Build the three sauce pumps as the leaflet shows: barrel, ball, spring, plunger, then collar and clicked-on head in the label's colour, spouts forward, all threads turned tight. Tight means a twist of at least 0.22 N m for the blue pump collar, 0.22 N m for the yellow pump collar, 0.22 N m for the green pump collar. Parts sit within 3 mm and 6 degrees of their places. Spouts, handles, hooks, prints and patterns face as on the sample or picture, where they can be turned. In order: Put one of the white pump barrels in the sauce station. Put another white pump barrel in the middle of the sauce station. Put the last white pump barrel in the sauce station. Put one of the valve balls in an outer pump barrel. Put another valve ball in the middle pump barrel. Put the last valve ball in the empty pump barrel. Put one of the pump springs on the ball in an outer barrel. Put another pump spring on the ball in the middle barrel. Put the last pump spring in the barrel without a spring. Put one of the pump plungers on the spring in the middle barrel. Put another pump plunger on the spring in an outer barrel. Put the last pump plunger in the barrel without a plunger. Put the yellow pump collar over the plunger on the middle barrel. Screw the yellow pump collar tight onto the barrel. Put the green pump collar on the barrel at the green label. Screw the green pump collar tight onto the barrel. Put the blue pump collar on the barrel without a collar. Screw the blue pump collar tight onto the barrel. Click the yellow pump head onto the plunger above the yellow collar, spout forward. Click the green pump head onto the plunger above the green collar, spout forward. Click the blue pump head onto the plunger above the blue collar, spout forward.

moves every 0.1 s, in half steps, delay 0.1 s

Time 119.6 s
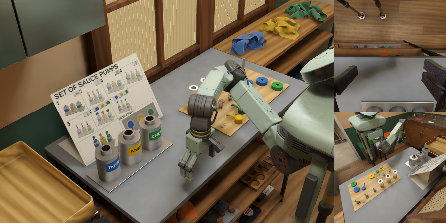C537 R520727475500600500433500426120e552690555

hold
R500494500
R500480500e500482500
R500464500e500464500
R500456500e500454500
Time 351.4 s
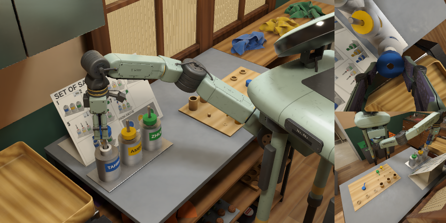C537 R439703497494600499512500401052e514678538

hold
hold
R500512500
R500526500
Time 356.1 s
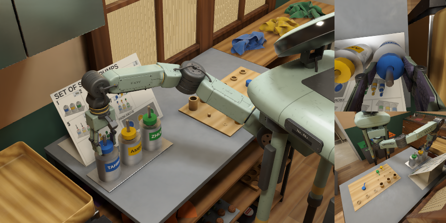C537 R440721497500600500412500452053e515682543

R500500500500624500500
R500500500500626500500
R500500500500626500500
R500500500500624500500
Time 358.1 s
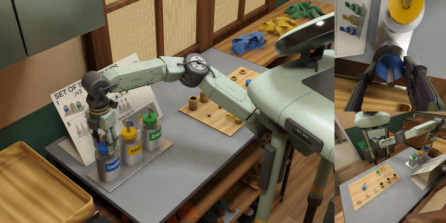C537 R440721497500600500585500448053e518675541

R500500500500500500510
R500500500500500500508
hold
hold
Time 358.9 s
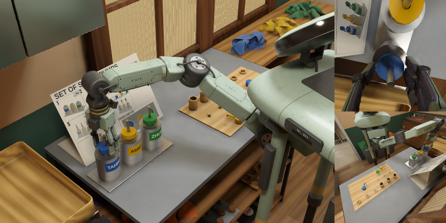C537 R440721497500600500594500465061e517676541

R500500500500384500500
R500500500500384500500
R500500500500382500500
R500500500500382500500
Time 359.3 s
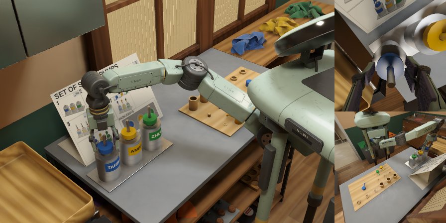C537 R440721497500600500589500545061e516680542

R500500500500382500500
R500500500500382500500
R500502500500382500500
R500500500500382500500
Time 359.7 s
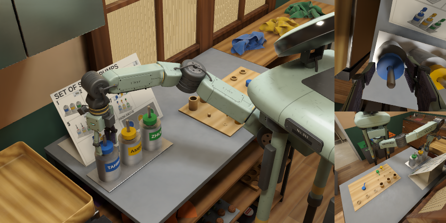C537 R440721497500600500525500597061e514683543

R500500500500384500500
R500500500500382500500
R500500500500384500500
R500500500500384500500
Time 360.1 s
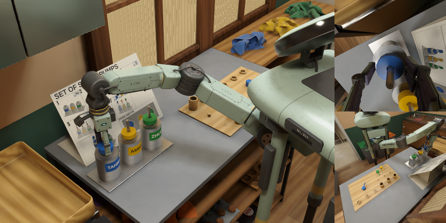C537 R440721497500600500444500583061e513686543

R500502500500382500500
R500500500500384500500
R500500500500382500500
R500500500500382500500
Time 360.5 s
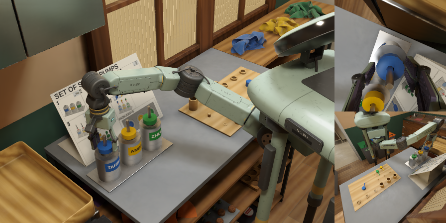C537 R440721497500600500401500513061e513688543

R500500500500384500500
R500500500500384500500e500494498
R500500500500384500500
R500498502500384500500
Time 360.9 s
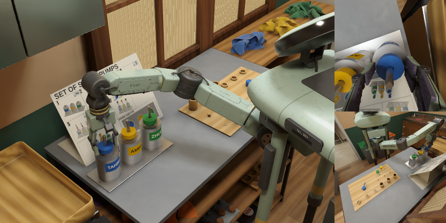C537 R440721497500600500425500434061e512688543

R500500500500384500500
R500502500500384500500
R500500500500388500500
R500500500500420500500
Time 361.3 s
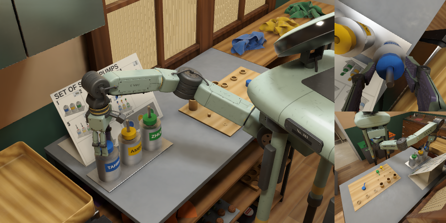C537 R440721497500600500499500400061e512690543

R500500500500466500500
hold
hold
R500500500502500500489
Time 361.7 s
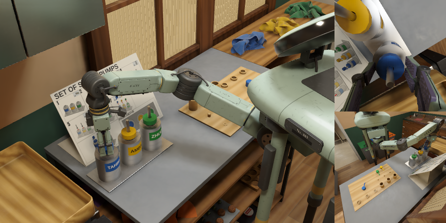C537 R440721497500600500524500403061e512691543

hold
R500500500500500500500
hold
hold
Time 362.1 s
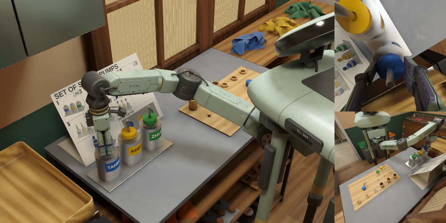C537 R440721497500600500524500403053e512690543

R500500498500500500496
R500500498500518500500
R500500498500562500500
R500502500500598500500
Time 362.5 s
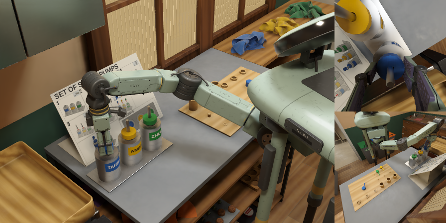C537 R440721497500600500514500401053e512690543

R500502500500614500500
R500502500500618500500
R500502500500618500500
R498502500500618500500
